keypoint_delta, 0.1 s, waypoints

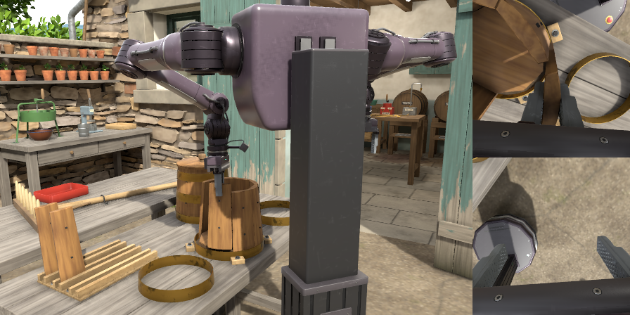R 462 272 1474, -1 100 0, 96 1 27, 110. L -57 362 1253, 3 100 -9, -21 -8 -97, 16. Base. Camera 594, 0 19 98, 100 1 0

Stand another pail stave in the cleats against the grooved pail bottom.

R500500500501500499500500501 L501500501502501515495499483 B500500500
